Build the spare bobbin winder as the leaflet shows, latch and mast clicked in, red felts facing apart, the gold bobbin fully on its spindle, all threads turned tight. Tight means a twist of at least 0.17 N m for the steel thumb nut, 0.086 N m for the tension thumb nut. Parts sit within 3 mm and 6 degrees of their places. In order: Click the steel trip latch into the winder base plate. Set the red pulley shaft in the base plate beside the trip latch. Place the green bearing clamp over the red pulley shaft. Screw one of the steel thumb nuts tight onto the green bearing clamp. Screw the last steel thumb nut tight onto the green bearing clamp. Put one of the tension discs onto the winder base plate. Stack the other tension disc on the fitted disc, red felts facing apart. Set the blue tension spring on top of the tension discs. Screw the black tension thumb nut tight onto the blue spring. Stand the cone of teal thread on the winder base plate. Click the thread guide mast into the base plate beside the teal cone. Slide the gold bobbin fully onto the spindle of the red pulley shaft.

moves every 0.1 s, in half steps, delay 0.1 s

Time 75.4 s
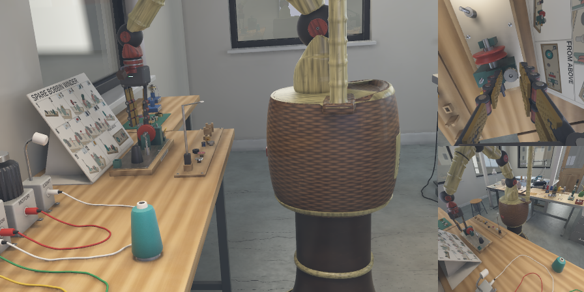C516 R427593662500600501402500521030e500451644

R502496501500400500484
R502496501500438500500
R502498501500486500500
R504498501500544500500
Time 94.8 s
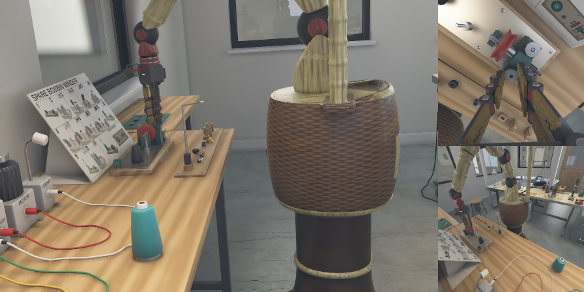C516 R440592661500600501452499588022e509445643

R504496501500592500510
R504496501500558500507
R504496501500514500500
R504496501501462498500
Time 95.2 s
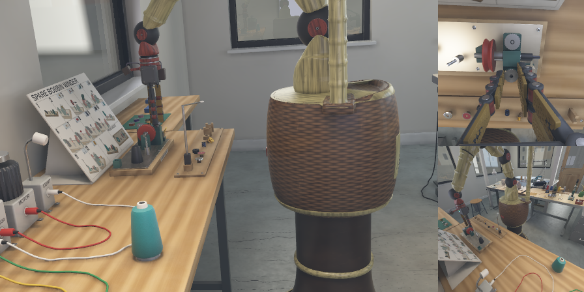C516 R440592661500600501504499600022e509445643

R504496501501420498500
R502498501500402500500
R502498501500400500500
R504496501500400500500
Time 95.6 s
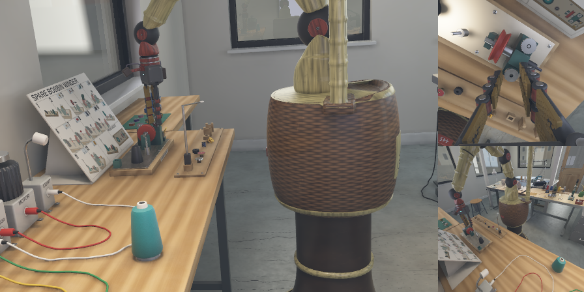C516 R441592661500600501448499585029e509445642

R504496501498400499500
R502496501499400498500
R501498502501400498500
R501498502500400500500
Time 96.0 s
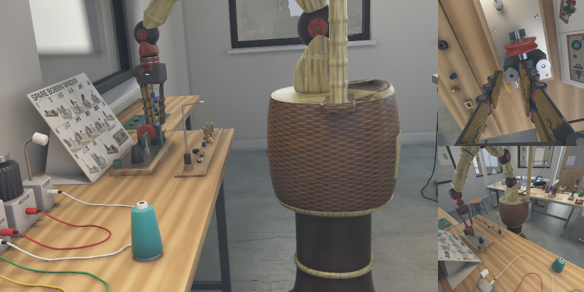C516 R441592661501600501403500525029e509445642

R504498501498406499485
R504496501500442500500
R502496501500482500500
hold
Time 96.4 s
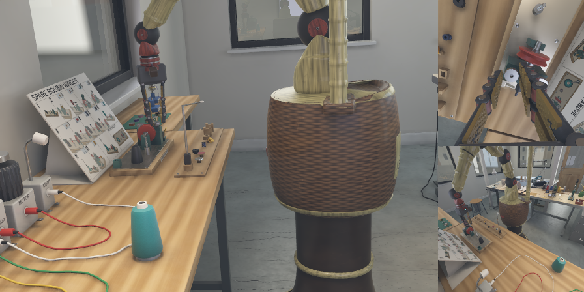C516 R441592661500600501404501472029e509445642

hold
hold
hold
hold
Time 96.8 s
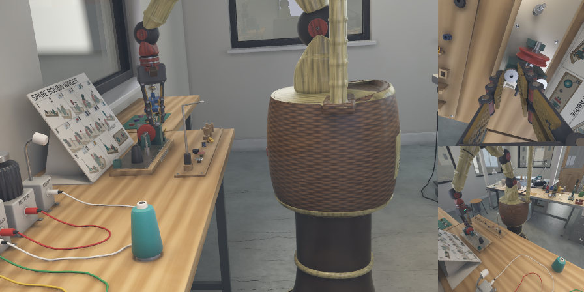C516 R441592661500600501404501472023e509445642

R502498501500542500500
R502498501499584502500
R502498501501598502500
R502498501501600502500
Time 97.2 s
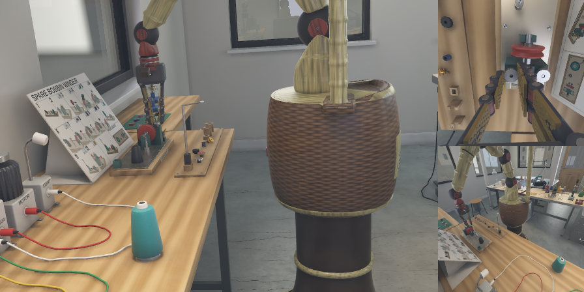C516 R441592661500600501401500512022e509445643

R502498501499600502500
R503498503499600502500
R503498503502598501500
R504498501502598501500
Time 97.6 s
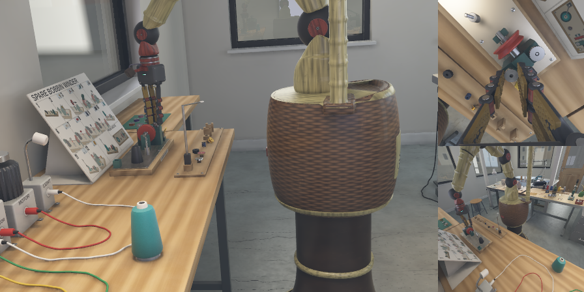C516 R441592661500600501437500577022e509445643

R504498501501600502500
R504498501501594502510
R504498501500558500507
R504498501501514498500
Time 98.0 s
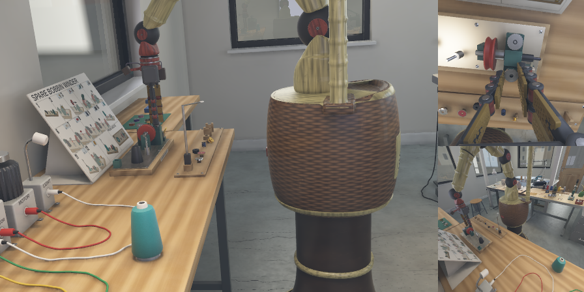C516 R440592661500600501501499600022e509445642

R504498501500462500500
R502496501500420500500
R502496501500402500500
R501496502500398500500
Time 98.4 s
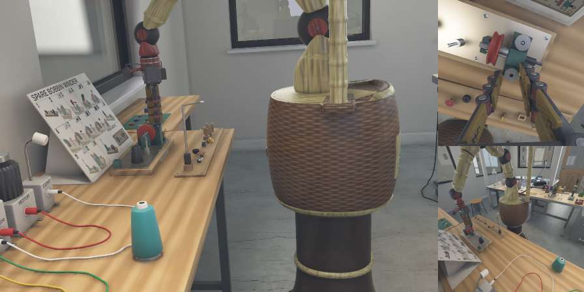C516 R441592661500600501465499594029e509445643

R501496502500400500500
R502496501501400498500
R504496501501400498500
R504498501498400499500
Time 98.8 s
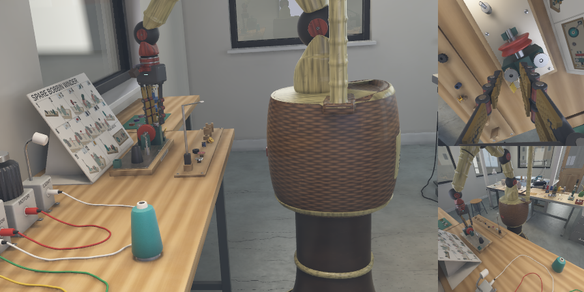C516 R441592661500600502410500543029e509445642

R502498501498400499500
R502496501500406500484
R502496501500444500500
R504496501500490500500
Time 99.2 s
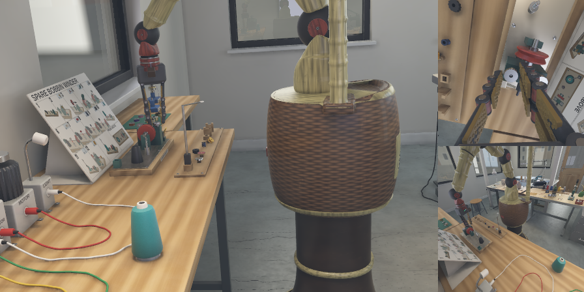C516 R441592661500600501403500475029e509445642

R501496502500540500500
R501498502500580500500
R504498501500596500500
R502498501499600502500
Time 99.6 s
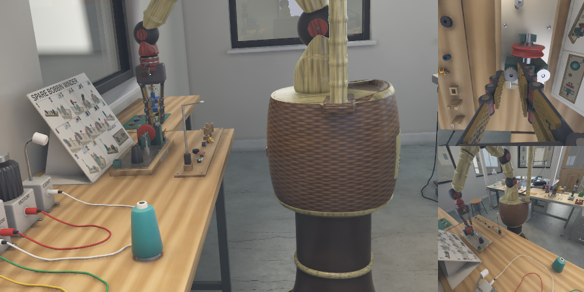C516 R441592661501600501401500512023e509445643

R502498501501600502500
R502498501501600502500
R502498501501598502500
R502498501499598502500
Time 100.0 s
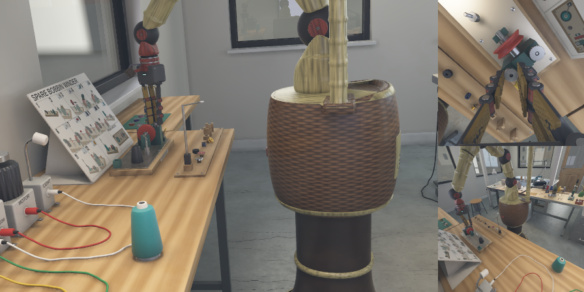C516 R441592661500600501437500577022e509445643

R502498501500600500500
R502498501502594501510
R504498501502558501507
R504498501500514500500
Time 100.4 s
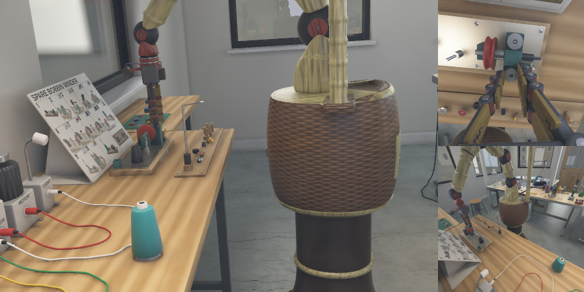C516 R441592661501600501501499600022e509446642

R504498501500462500500
R504498501500420500500
R502496501500402500500
R502496501500400500500
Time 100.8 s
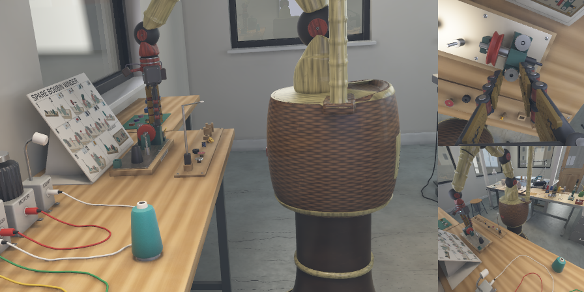C516 R441592661500600501465499594029e509445642

R502496501500400500500
R501496502498400499500
R501496502499400498500
R502496501501400498500
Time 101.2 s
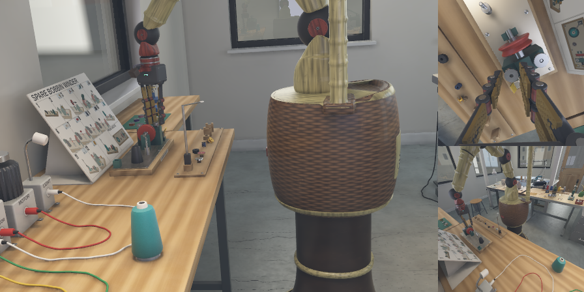C516 R441592661500600501410500543029e509445643

R502498501500400500500
R504498501500406500485
R504496501500442500500
hold
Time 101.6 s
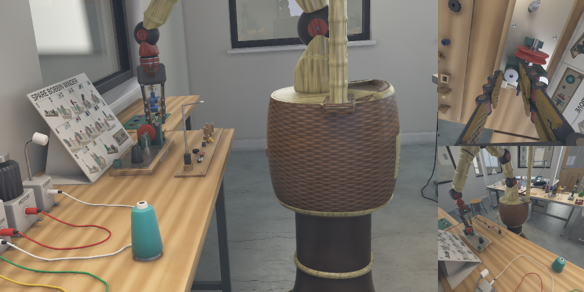C516 R441592661500600501403501475029e509445642

hold
hold
hold
hold
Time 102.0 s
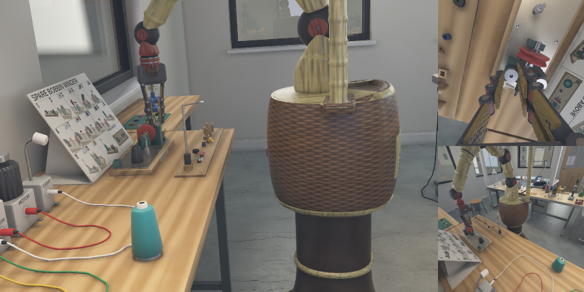C516 R441592661500600501404501472022e509445642

hold
R502498501500542500500
R502498501500584500500
R502498501499598502500
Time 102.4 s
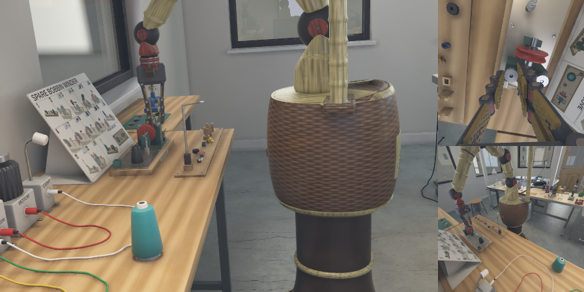C516 R441592661500600501400500494022e509445642

R503498503499600502500
R503498503499600502500
R504498501502600501500
R504498501502600501500
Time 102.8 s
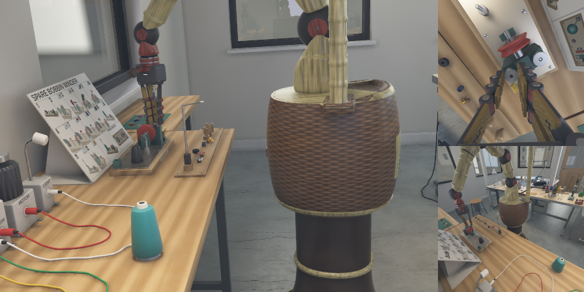C516 R440592661500600501423500564022e509445643

R504498501501598502500
R504498501501598502500
R504498501500592500510
R504498501500558500507
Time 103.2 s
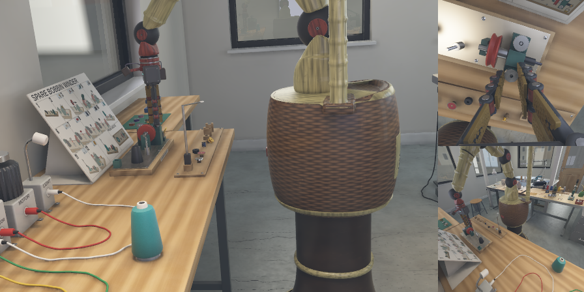C516 R440592661500600501487499599022e509445642

R506498502502516501500
R506498502500462500500
R504498501501418498500
R502496501501402498500
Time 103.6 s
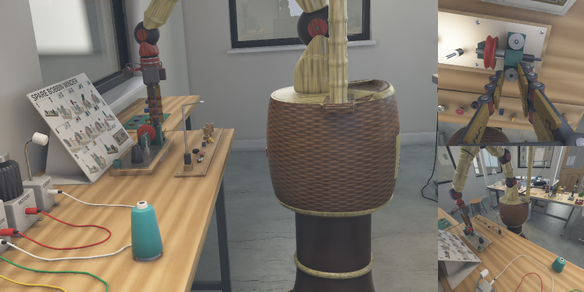C516 R441592661500600501483499599027e509445643

R502496501500400500500
R502496501498400499500
R502496501498400499500
R501496502500400500500
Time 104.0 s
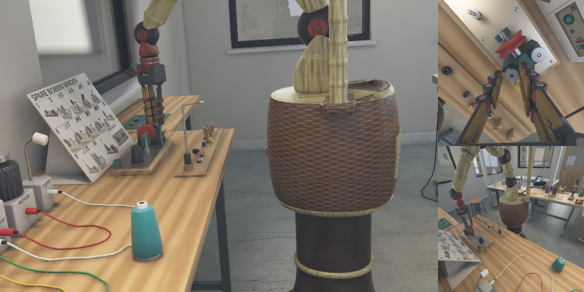C516 R441592661500600501420500560029e509445642

R503498503500400500500
R502498501501400498500
R502496501501406498485
R502496501500442500500
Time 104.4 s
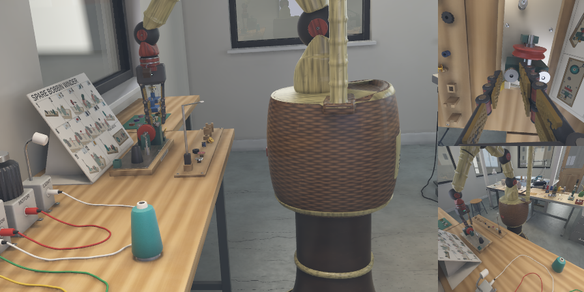C516 R441592661501600501401501488029e509446642

R504496501500488500500
R504498501500542500500
R502498501499580502500
R502498501499596502500
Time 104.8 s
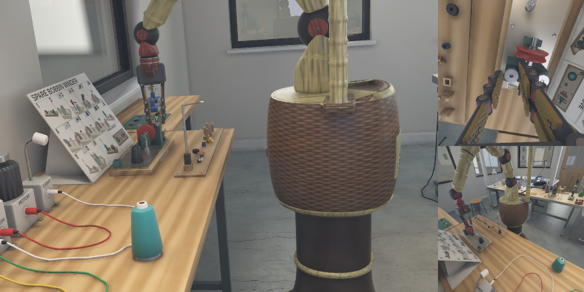C516 R441592661501600501400501494025e509445642

R504496501499600502500
R503496503499600502500
R504496501500600500500
R504496501502598501500
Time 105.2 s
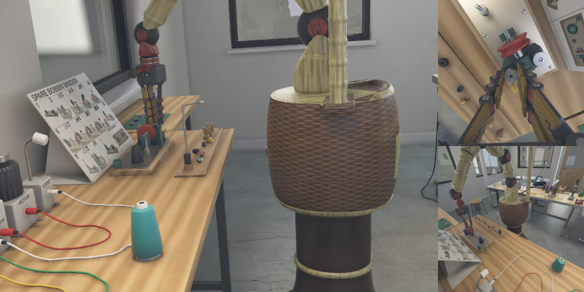C516 R441592661500600501423500564022e509446643

R504496501502598501500
R504496501499600502500
R504496501499594502510
R504496501502558501507
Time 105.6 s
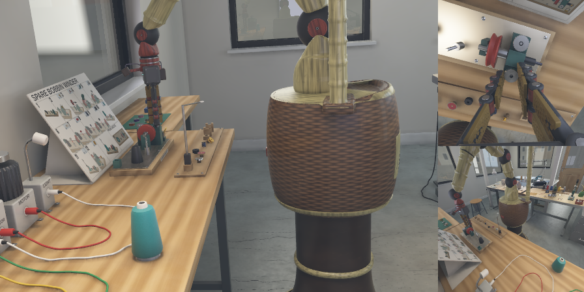C516 R440592661500600500488500599022e509446643

R504496501501514498500
R504496501501462498500
R504496501500420500500
R502496501500402500500
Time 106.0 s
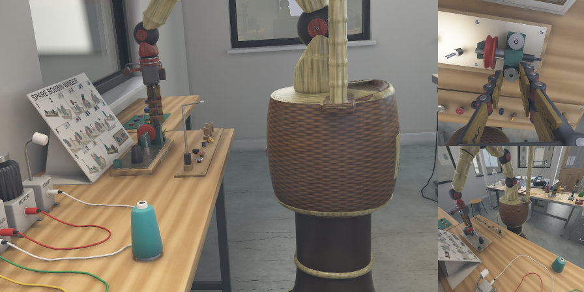C516 R441592661501600501484499599031e509446643

R502498501500398500500
R502498501500398500500
R503496503499400498500
R503496503499400498500
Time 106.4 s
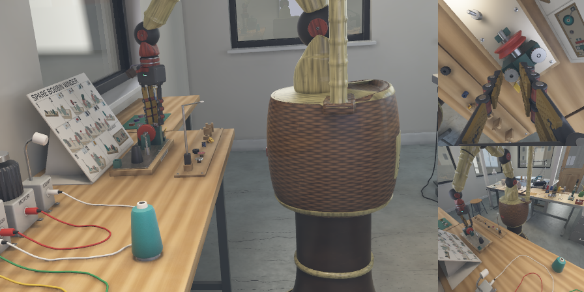C516 R441592661500600501419499559029e509446642

R502498501500400500500
R502498501500400500500
R502496501500408500485
R502496501498444499500
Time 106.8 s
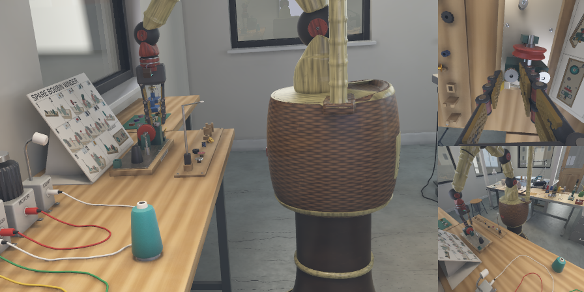C516 R441592661500600501401500488029e509446642

hold
R503496503500498500500
hold
hold
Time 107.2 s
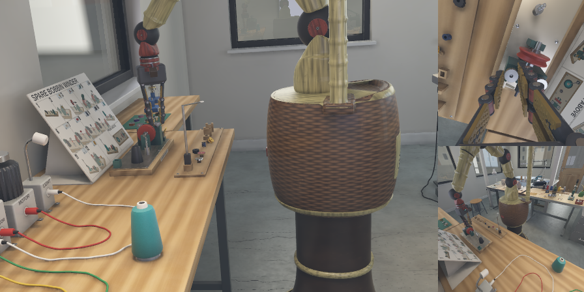C516 R441592661500600501404501472023e509446643

R502496501
hold
hold
R502496501500542500500
R502498501500584500500
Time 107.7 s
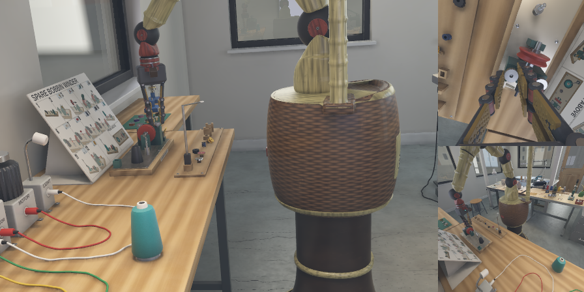C516 R441592661500600501403501476022e509446642

R502498501501598502500
R502496501501600502500
R502498501499600502500
R504498501499600502500
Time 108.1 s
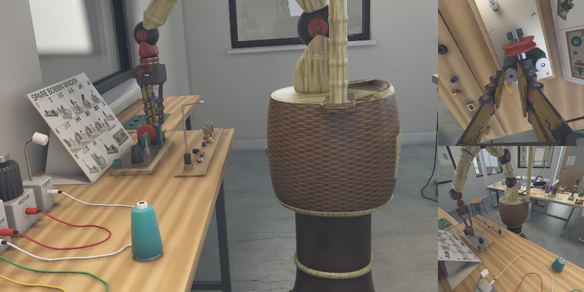C516 R441592661501600501412500548022e509446642

R504498501502600501500
R504498501502600501500
R504498501502598501500
R504498501501592502510
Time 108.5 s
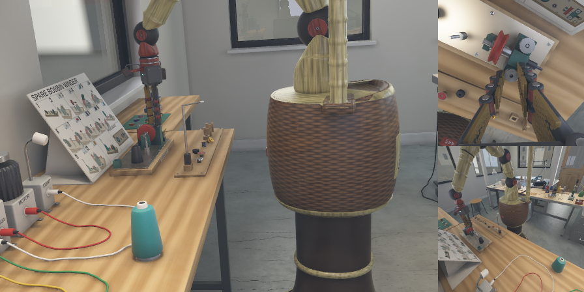C516 R440592661501600501470499595022e509446642

R504498501500558500507
R504498501500514500500
R504498501500462500500
R502496501500420500500
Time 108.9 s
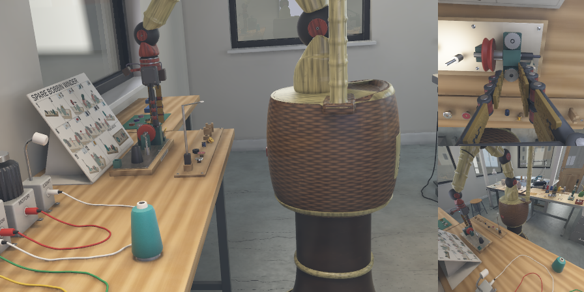C516 R441593661500600501499499600029e509446643

R502496501500402500500
R501496502500400500500
R501496502501400498500
R502496501501400498500
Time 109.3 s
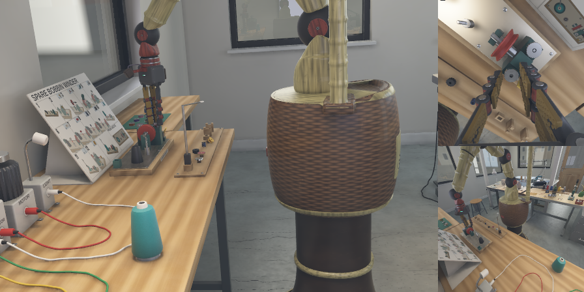C516 R441592661500600501433499574029e509446642

R502496501498400499500
R504496501498400499500
R504496501500400500500
R502498501500406500484
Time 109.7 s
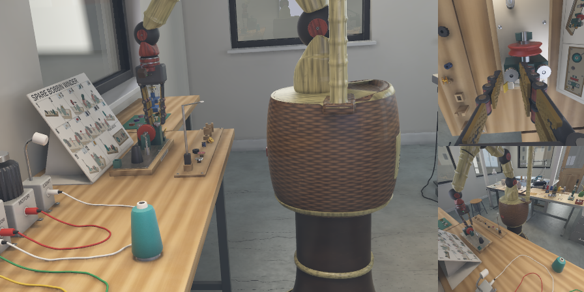C516 R441592661500600501400500507029e509446642

R502498501501442498500
R501498502500488500500
R501496502500542500500
R504496501500582500500
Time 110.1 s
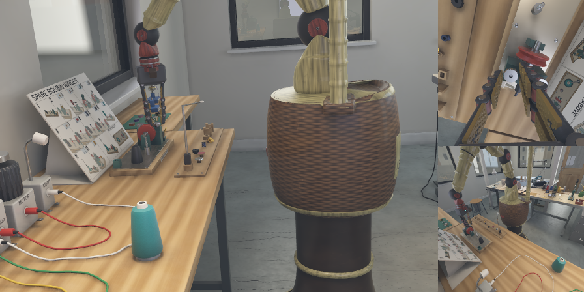C516 R441593661500600501402501478028e509446642

R504496501499596502500
R502496501499598502500
R502496501499600502500
R502496501502600501500
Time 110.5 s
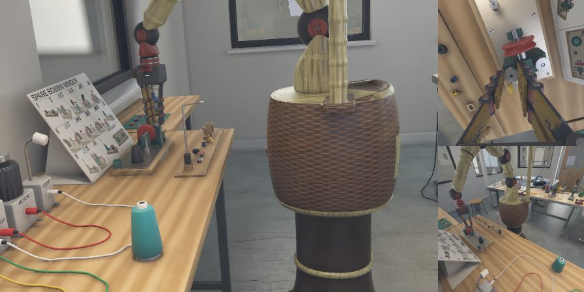C516 R441592661501600501412500548022e509446643

R502496501502598501500
R502496501501598502500
R504496501501600502500
R504496501501594502510
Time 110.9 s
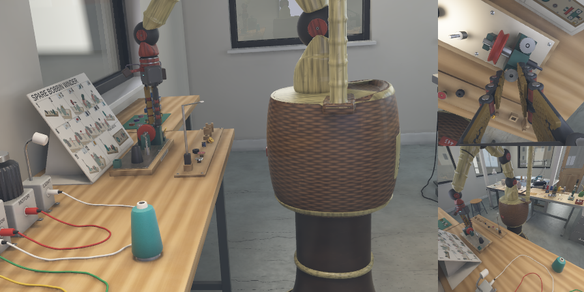C516 R441593661500600501469499595022e509446643

R504496501500558500507
R504496501500514500500
R504496501500462500500
R502496501500420500500
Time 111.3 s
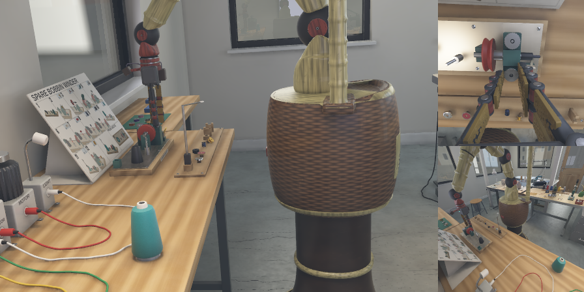C516 R441592661500600501499499600027e509446643

R502498501501402498500
R502498501501400498500
R501498502500400500500
R501496502498400499500
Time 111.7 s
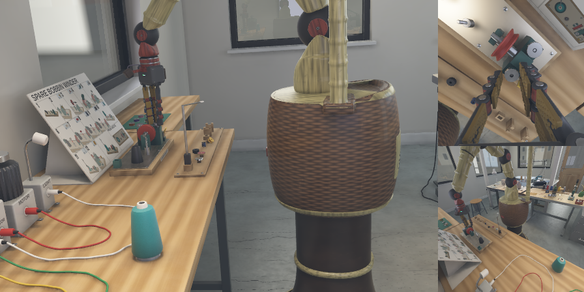C516 R441593661501600501433499574029e509446642

R504496501498400499500
R502496501500400500500
R502498501500400500500
R502498501500406500485
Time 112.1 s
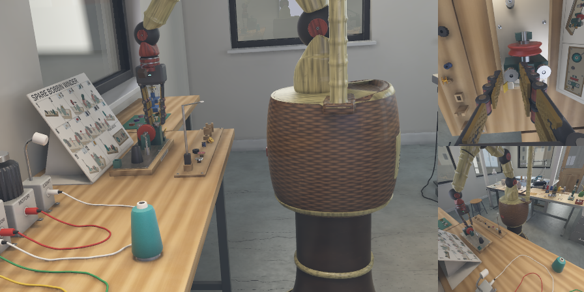C516 R441592661500600501400500507029e509446642

R504496501500442500500
R504496501
hold
hold
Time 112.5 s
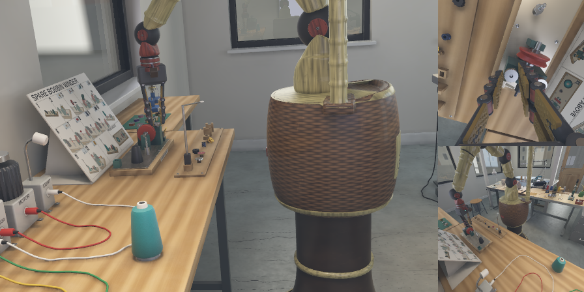C516 R441592661500600501404500472023e509446642

hold
hold
hold
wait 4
R503496503500542500500
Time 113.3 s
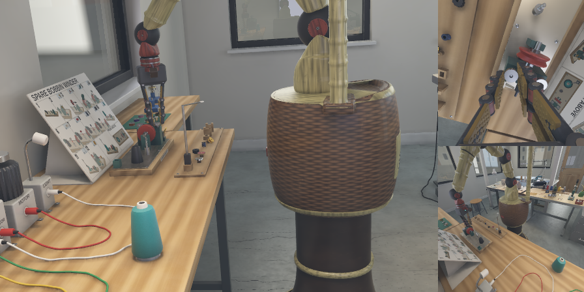C516 R441593661500600501404500472022e509446642

R503496503500584500500
R503496503500600500500
R503496503500600500500
R506496502500600500500
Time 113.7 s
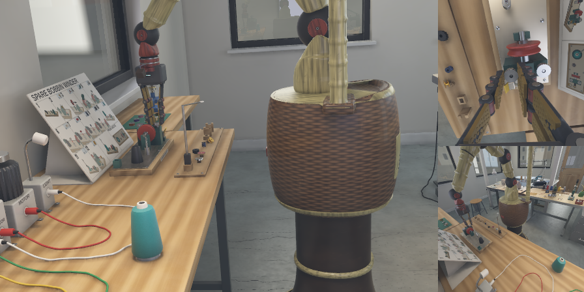C516 R441593661500600501405500531022e509446642

R506498502501600502500
R506498502502600501500
R506496502500600500500
R506496502500600500500
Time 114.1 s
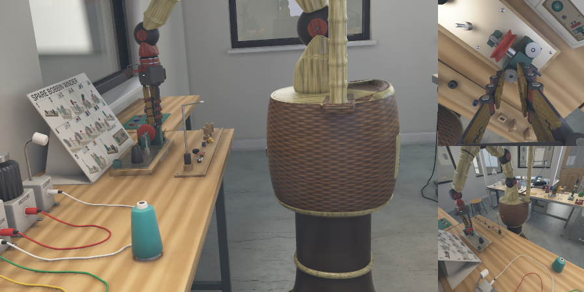C516 R440593661500600501451499587022e509446642

R506496502500594500510
R506496502500560500507
R506496502500516500500
R506496502501464498500
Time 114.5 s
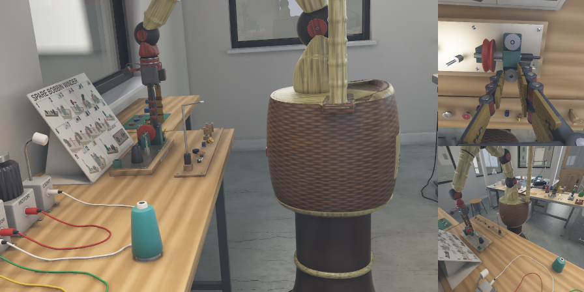C516 R440593661500600501503499600022e509446643

R506496502501420498500
R504498501501402498500
R502498501500400500500
R502498501500400500500
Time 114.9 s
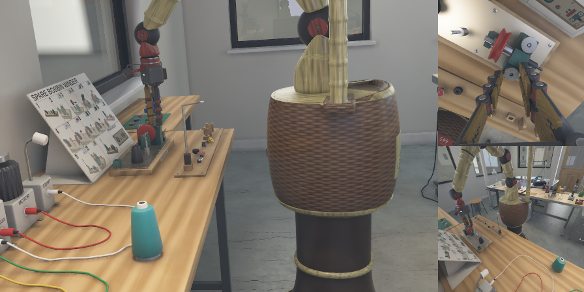C516 R441593661500600501448499585029e509446642

R501496502500400500500
R502496501499400498500
R502496501499400498500
R502498501500400500500
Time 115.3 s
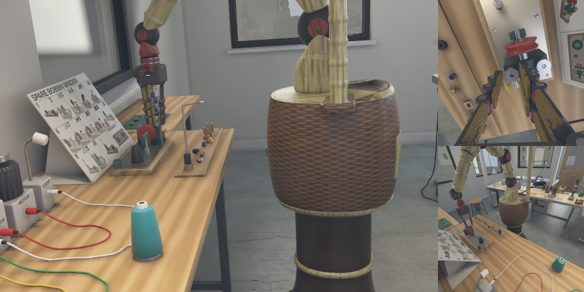C516 R441593661501600501403500525029e509446642

R501498502500406500485
R504496501500442500500
R504496501500490500500
R504496501500542500500
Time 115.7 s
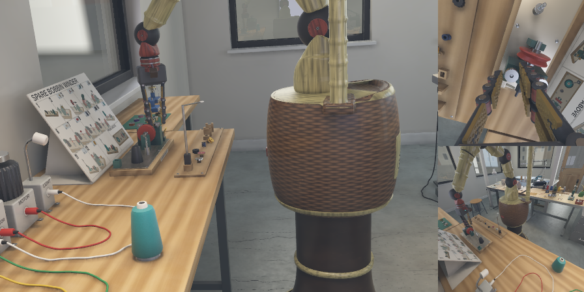C516 R441593661500600501404500472029e509446642

R502498501500580500500
R501498502499596502500
R504498501499600502500
R504498501500600500500
